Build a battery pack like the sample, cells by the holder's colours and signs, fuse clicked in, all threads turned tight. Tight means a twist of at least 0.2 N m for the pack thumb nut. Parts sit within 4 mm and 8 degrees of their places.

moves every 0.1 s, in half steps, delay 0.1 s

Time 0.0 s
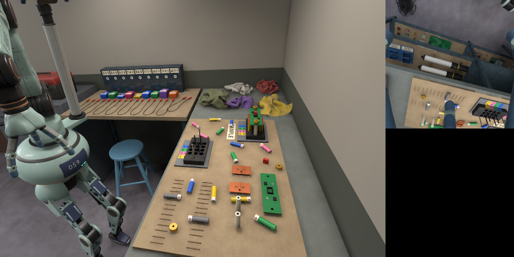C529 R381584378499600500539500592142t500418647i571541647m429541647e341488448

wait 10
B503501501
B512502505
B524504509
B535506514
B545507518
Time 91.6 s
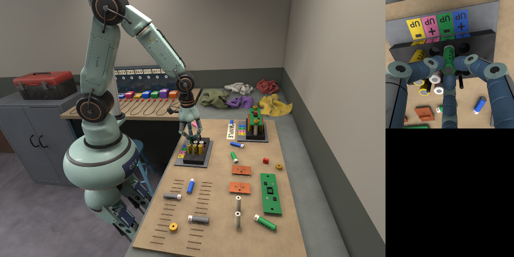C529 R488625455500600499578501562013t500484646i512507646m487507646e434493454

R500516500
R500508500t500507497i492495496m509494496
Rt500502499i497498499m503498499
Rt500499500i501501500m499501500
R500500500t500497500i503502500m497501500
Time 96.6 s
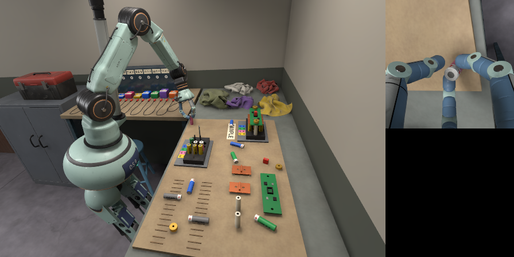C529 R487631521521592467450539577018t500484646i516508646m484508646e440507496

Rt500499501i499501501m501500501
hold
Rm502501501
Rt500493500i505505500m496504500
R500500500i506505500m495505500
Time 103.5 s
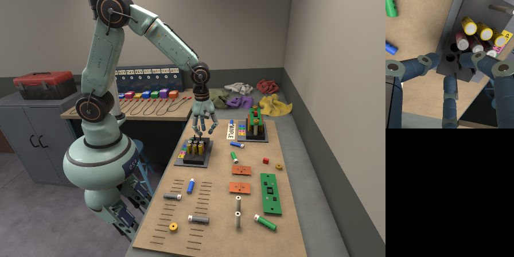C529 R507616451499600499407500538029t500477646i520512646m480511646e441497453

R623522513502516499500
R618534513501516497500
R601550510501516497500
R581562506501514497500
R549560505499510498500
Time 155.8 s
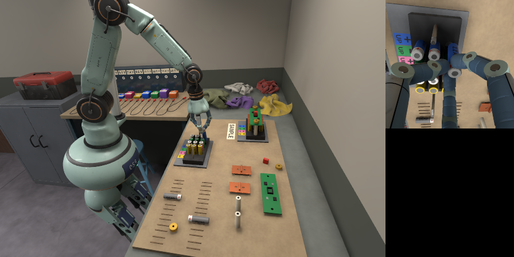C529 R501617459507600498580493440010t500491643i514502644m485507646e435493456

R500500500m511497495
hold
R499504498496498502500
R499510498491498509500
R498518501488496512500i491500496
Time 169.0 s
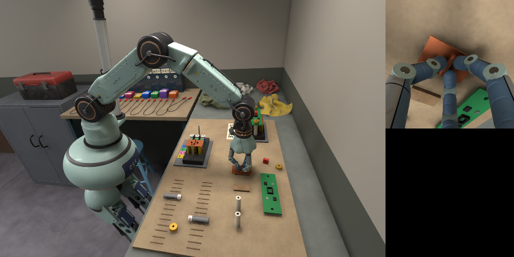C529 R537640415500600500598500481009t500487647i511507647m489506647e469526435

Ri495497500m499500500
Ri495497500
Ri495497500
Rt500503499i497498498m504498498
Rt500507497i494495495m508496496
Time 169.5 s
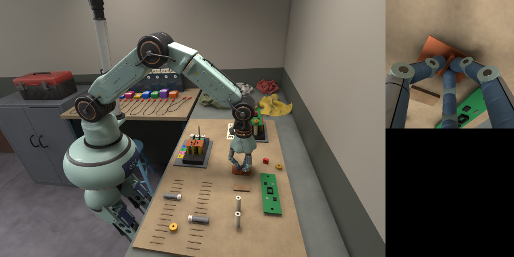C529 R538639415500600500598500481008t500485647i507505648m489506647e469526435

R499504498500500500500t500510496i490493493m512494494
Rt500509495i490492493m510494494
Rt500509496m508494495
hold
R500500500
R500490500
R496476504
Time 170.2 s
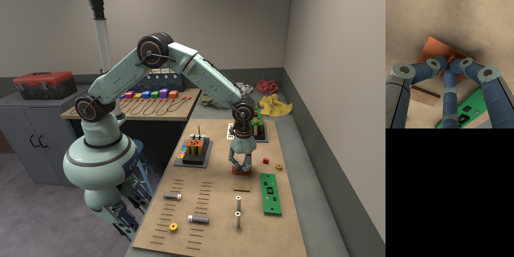C529 R538640415500600500598500481003t500488646i505505646m493505645e469527435

R479460521
R458448541
R437444562
R426446575500502500500
R419450580
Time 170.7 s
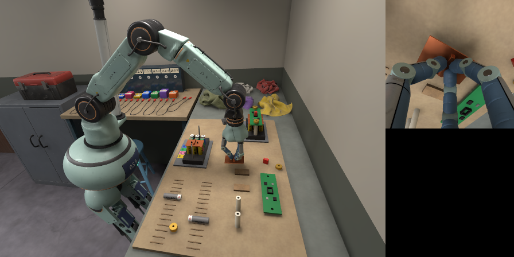C529 R529629423501600500598499481003t500487647i505505646m493505645e461514440

R418452581501502502500
R418456581
R417460584
R419468580501502502500
R428478571
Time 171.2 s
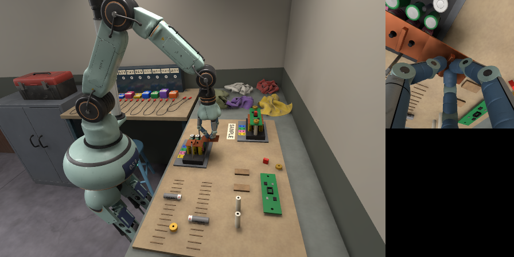C529 R507617445501600499598499480003t500487647i505505646m493505645e441497451

R449496550
R474512529i492492494m507494496
R490518512
R497514504
R500506500
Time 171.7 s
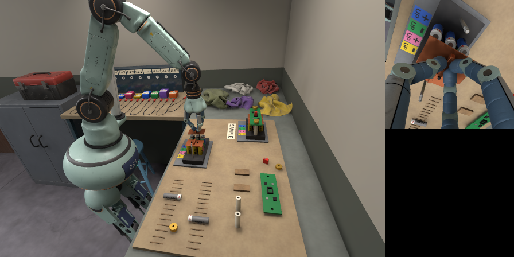C529 R496616457500600499598499479003t500487647i506504646m493505645e433492454

hold
R500500500
hold
R500500500501500502500
R501504502501500506500t501510495i492492494m506494496
R504510504500500509500
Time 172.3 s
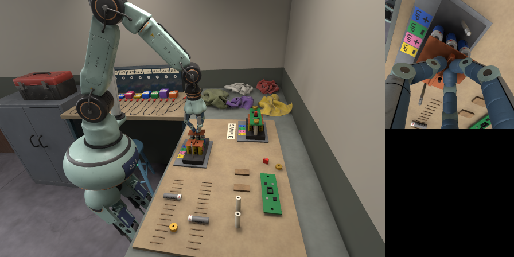C529 R495617457499600500598501479003t500487647i506504646m493504645e434493454

R502516504500500509500
R501516502
R500514500500500500500
R500510500
R500506500
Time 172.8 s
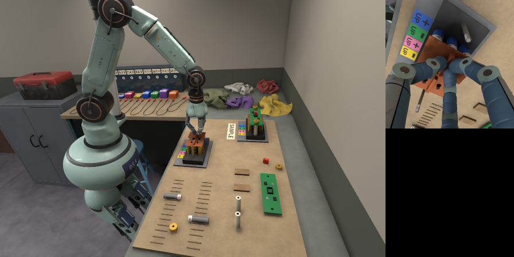C529 R496621457495600500598505479003t500487647i506504646m493504645e439495455

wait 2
Rt501508496i494494495m504496497
Rt500503499i498498499m501499499
Rt500499500i501501500m499500500
Rt500497500i503501500m497501500
Rt500495500i504502500m496502500
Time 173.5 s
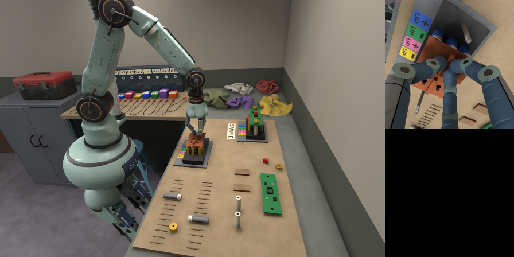C529 R496622457495600500598505479004t500487647i506505646m492505646e439495455

Rt500495500m496502500
Ri503501500
Rt500497500
R500498500t500495500i508504500m494503501
R501488497i509505500m493504501
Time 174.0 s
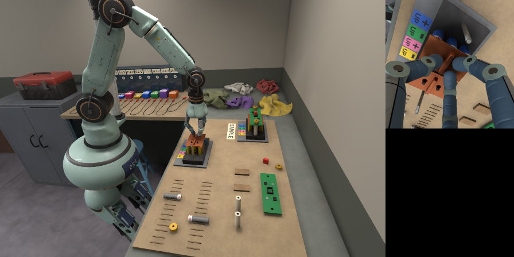C529 R496622457495600500598505479014t500481647i511507646m488507646e439495455

R504478489m493504501
R514476460
R523480429
R532488403499502498500
R536494388i501500500
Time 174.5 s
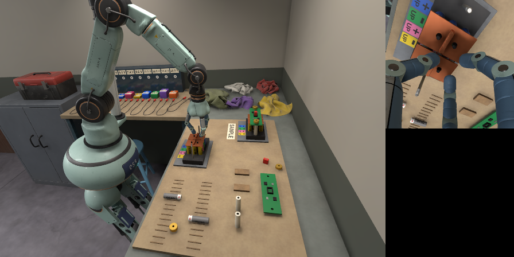C529 R499617449495600500598505479029t500477647i519512646m481512647e438495452

R539498380499500498500
R539502380498500496500
R540504382
R539504385499502498500
R541508384498502496500
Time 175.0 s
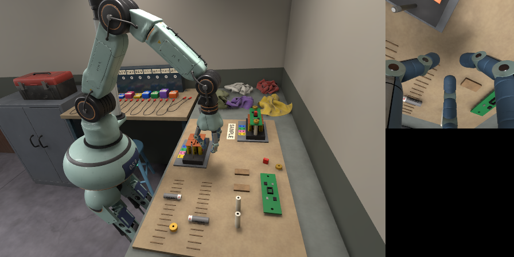C529 R510616414497600501598503478030t500477647i520512646m480512647e447503437

R541510379
R539512380
R538514383499502498500
R537516390498502496500
R532518403
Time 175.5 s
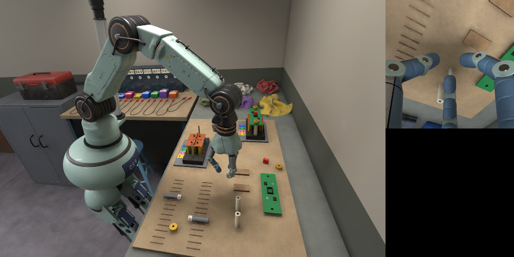C529 R520619382498600501597502477030t500477647i520512646m480512647e456517421

R523522433
R513526462
R506522486
R502514499
R501506502499500498500
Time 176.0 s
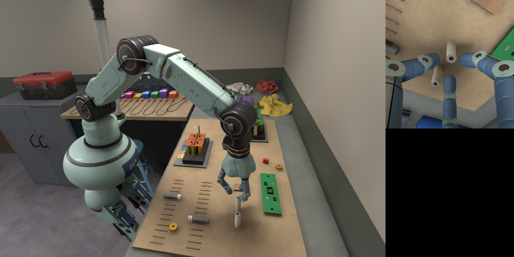C529 R525625369499600500597501476030t500477647i520512646m480512647e460526415

hold
hold
R501524502
R504544503
R504536503
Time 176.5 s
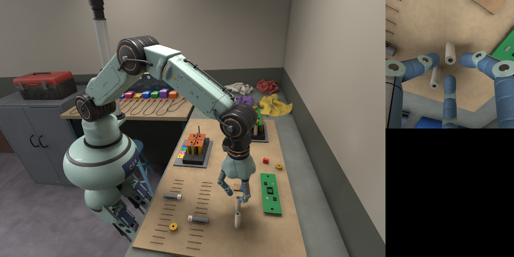C529 R525629370500600500597500476030t500477647i520512646m480512647e461528414

R503516501t500505500i496497500m504497500
Ri491495500
Rt500505500m505497500
Rt500505500i496498500m505497500
Rt500505500i498498500m505497500
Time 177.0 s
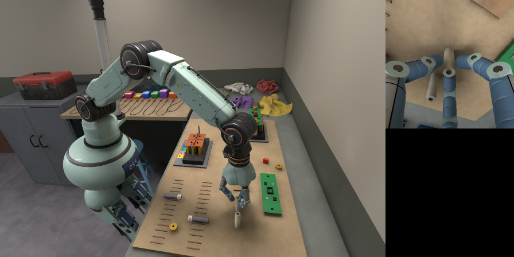C529 R525633370500600500597500476019t500481647i514508647m484509647e462529414

Rt500503499i497498499m504498498
Rt500506497i492495496m508496496
Rt500508496i488493494m511494494
Rt500508496i489494494
hold
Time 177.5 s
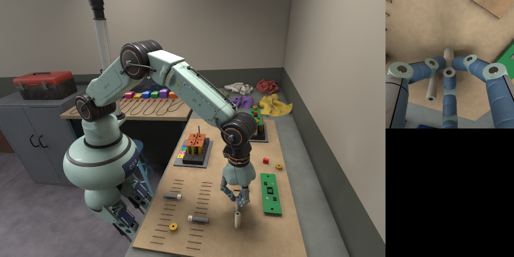C529 R525633370500600500597500476011t500486646i511506646m488507646e462529414

R500498500t500506497i492497496m508495495
R500488500t500504498i493497497m506496497
R496474502
R488458517500504500500
R478446538500510500500i493497497
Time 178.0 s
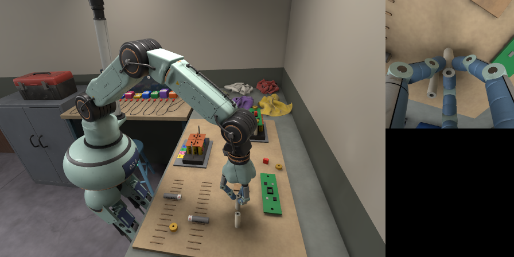C529 R525630370500600500597500476011t500486646i511506646m488507646e461527414

R463440565500516500500
R450440588501522502500
R443446600501524502500t500506497i491496495m508495495
R440448604501524502500t500507497i490496495m509494495
R438452604503524501500i490495494m510494494
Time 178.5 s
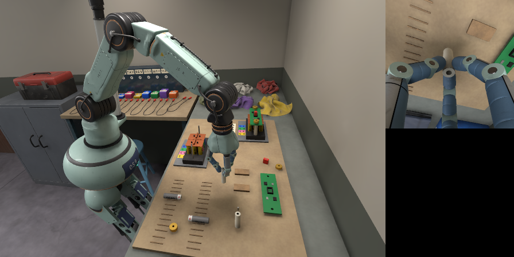C529 R515615388500600499592499461011t500486646i510506646m487507646e449508427

R436454605503524501500
R438458604501524502500
R439460606501524502500
R442464603503522501500
R448474593503520501500
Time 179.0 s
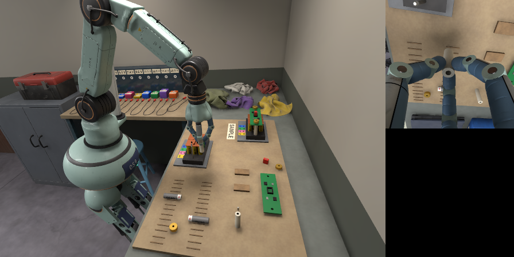C529 R498602417501600499581499442010t500486646i510505646m488506646e429492444

R463494565503514501500
R478512538501508502500
R490518516502504504500
R500514504
hold
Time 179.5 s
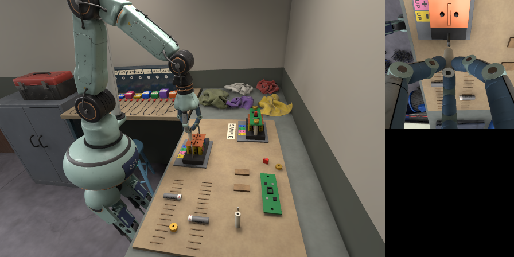C529 R489601432500600499574500433010t500486646i510505646m488506646e420488450

R500502500
hold
hold
R501514502
R501526502497500499500
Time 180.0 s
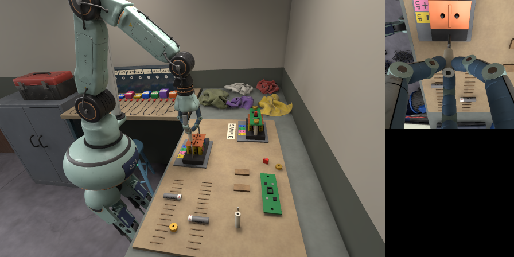C529 R489602432500600500574500433010t500486646i510505646m488506646e421488450

R501524502
R501516502
R500514500
R500512500
R500508500
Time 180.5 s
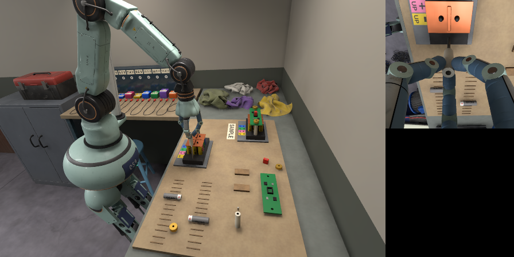C529 R489608433500600499574499433010t500486646i510505646m488506646e424489449

hold
hold
hold
R500530500t499509496i488495494m511493494
R500560500t499509495i488495493
R502572499t499509495m512492493
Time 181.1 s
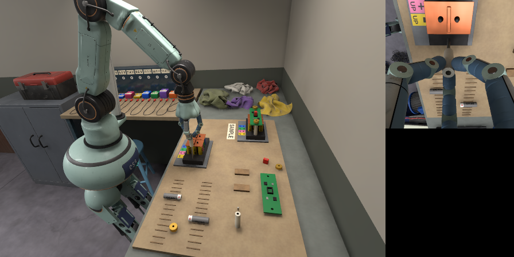C529 R489611433500600499574499433010t500486646i510505646m487506646e426490448

R502568499i488495493
R500544500t499509496
R498518501t499507497i491496495m509494495
Rt500502499i497498498m503498498
Rt500499500i501500500m499501500
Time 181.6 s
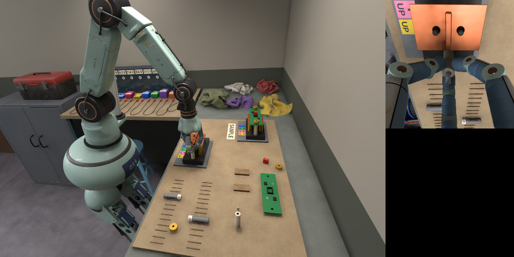C529 R489625433500600499574499433010t500486646i509506645m487506646e436494446

R500500500t500497500i503502500m498502500
Rt500495500i504502500m496502500
hold
Rt500498500i505503500m498502500
Rt500499500m499502500
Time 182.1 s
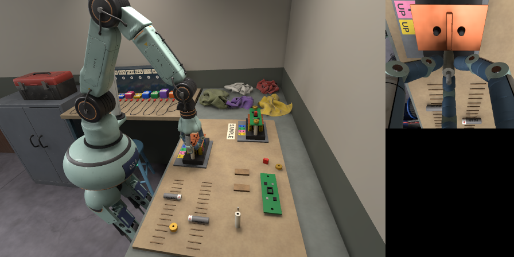C529 R489625433500600499574499433019t500481646i513508646m483508646e436494446

R500498500t500499501i504502501
R500488500
R500474500t500497501i503502501m498502501
R502452499
R504440491m498501500
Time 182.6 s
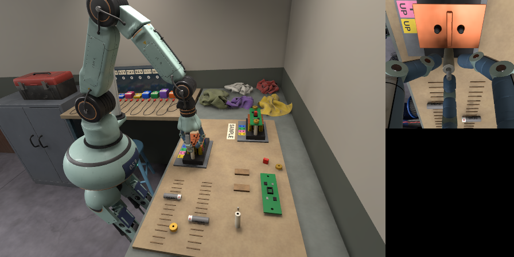C529 R489622433500600499574499433025t500479647i518510646m482510646e434493447

R518446455
R534460416
R546482390501502502500
R550498381500502500500
R551508378
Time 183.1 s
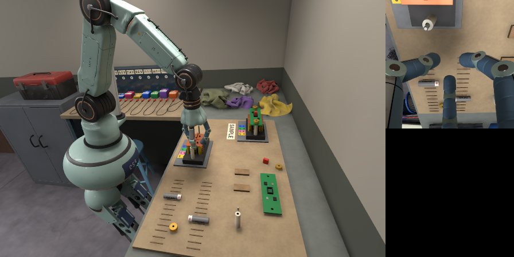C529 R496610417500600500574500433029t500477647i520511647m480511646e433493443

R549514379
R551518378
R551522378
R550524381499502498500
R550528381
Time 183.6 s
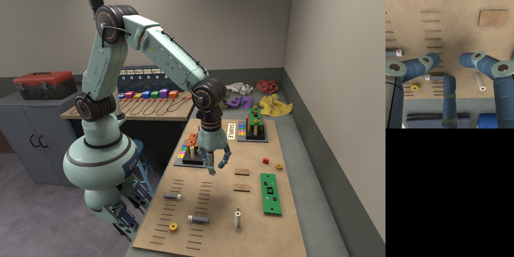C529 R509614384500600500573500432029t500477647i520512647m480511646e447507426

R549530387
R544530400
R531532429
R519532462
R508526485497502499500
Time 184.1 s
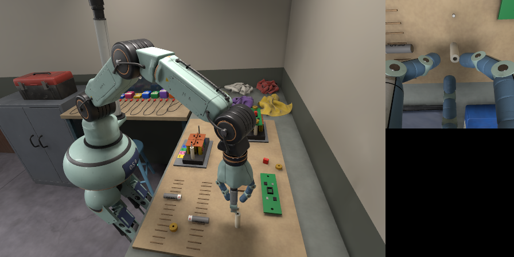C529 R521622356500600501573501431029t500477647i520512647m480511646e458528408

R503518496
hold
hold
hold
R502522504
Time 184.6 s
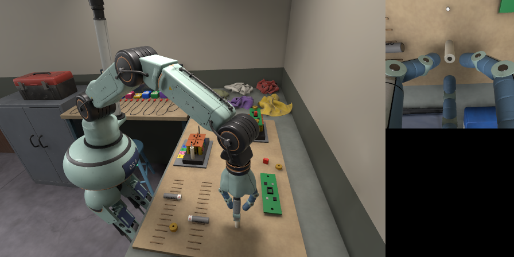C529 R522626354500600500572500431029t500477647i520512647m480511646e459532407

R503542505
R503536505
R501518502t500506500i496497500m505497500
Rm508495500
Rt500506500i496497500m504498500
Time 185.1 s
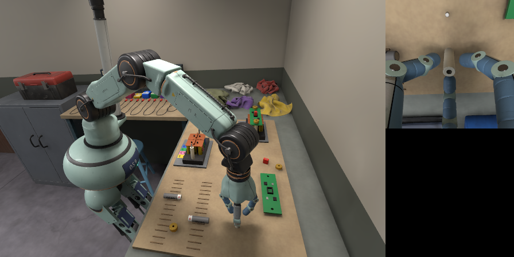C529 R522632355500600500572500431027t500478647i519511647m481511646e461534406

R500500500t500505500i495497500m504498500
Ri495498500m503499500
Rt500504498i496498498m505497498
Rt500507497i493496496m509495496
hold
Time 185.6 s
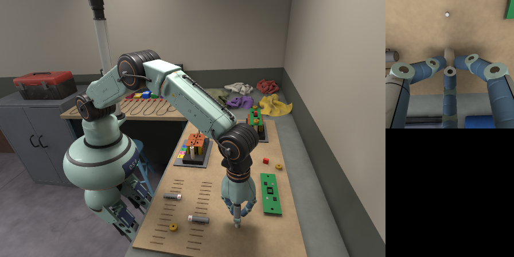C529 R522632355500600500572500431013t500486647i513507647m487508647e461534406

hold
hold
R500498500
R500488500
R499474503
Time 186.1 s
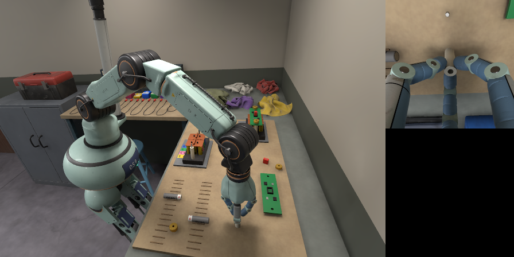C529 R522632355500600500572500431011t500487646i512507646m488507646e461534406

R495462522500506500500
R488454548501514502500
R482450580500522500500
R476456605502528499500
R473460616503530501500
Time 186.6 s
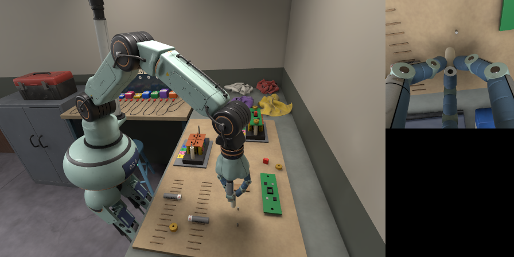C529 R519620372501600500561499421011t500487646i512507646m489507646e455518418

R473464621501530502500t500506497i492496496m508494496
R474466622501532502500t500507496i491495495m509493494
R474466622503532501500t500508496m510493494
R473468621503532501500
R473470621503532501500
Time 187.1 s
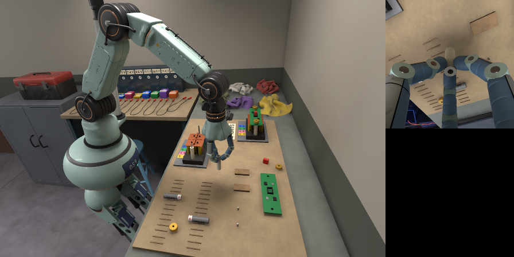C529 R511610404500600499535499406010t500487646i512507646m489507646e444501436

R474472622503532501500
R474472622503530501500
R472472623503530501500
R473474621503532501500
R474474622503532501500
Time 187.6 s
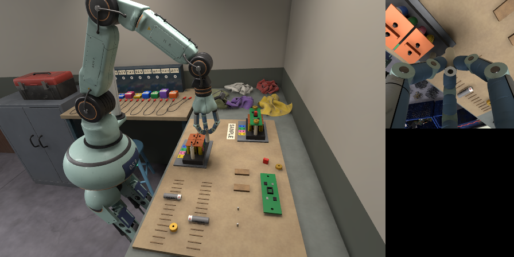C529 R504603434501600500509500400010t500487646i512507646m489507646e434493447

R475476624503532501500
R475480620501530502500
R477488607501528502500
R486502576503520501500
R493514544503510501500
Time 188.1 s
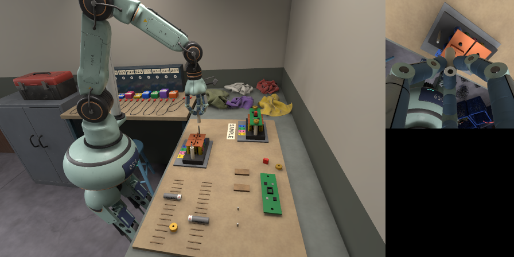C529 R498599465500600499482499402010t500487646i512507646m489506646e425489456

R497518517503504501500t500506497i493496496m508495496
R500514504t500505498i494497498m507496497
hold
R500502500i494497497
Rm507496496
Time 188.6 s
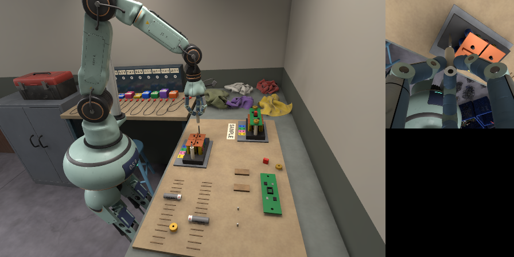C529 R497602469500600500479500402011t500487646i513507646m489507646e426489457

hold
R500502500
R501514502496500500500
R503524501494500501500
R503522501
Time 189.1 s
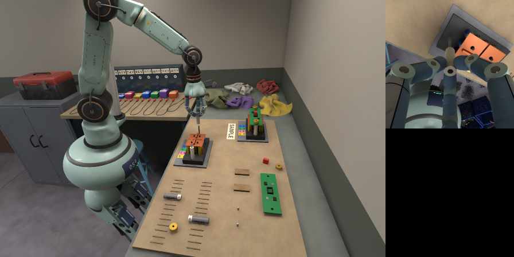C529 R497604469500600498479498402011t500487646i513507646m489507646e427490457

R500516500
R497514499
R500514500
hold
R500502500
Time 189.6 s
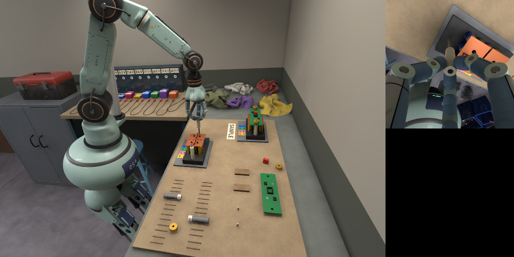C529 R497608469500600498479497402011t500487646i513507646m489507646e430491458

hold
hold
R500530500498500501500t501506497i493496497m508495496
R500560500t501507496i492496496m508495495
R503574501t501507496
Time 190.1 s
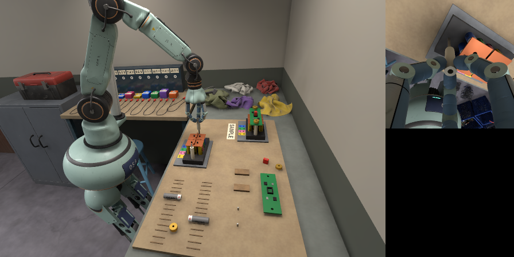C529 R497613469499600497479497402011t500487646i513507646m489507646e432492458

R502566499t501507497m509494495
R499544498t501508496i490495495m510493494
R500518500t501505498i494497497m506496497
Rt500502499i498499499m502499499
R500500500t500499500i501501500m499501500
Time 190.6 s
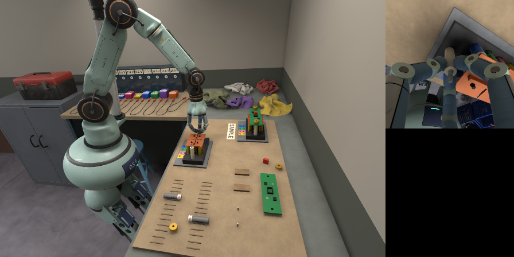C529 R497625469499600497479497402011t500487646i513507646m489507646e441497460

Rt500497500i503502500m497502500
Rt500495500i504502500m496502500
Rt500493500i505503500m495503500
Rt500495500i503502500
hold
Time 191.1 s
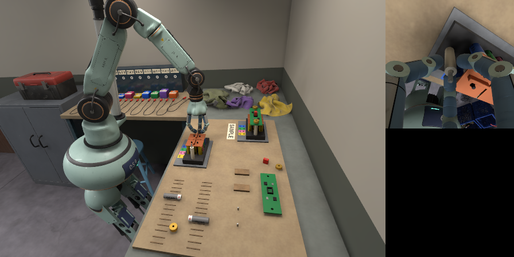C529 R497625469499600497479497402022t500481646i517510646m484510646e441497460

R500498500
R500488500
R500474500t500493500i506503500m494503500
R501454497500502500500t500481500i516509500m484509500
R507446487500506500500t500471500i526515500m474514500
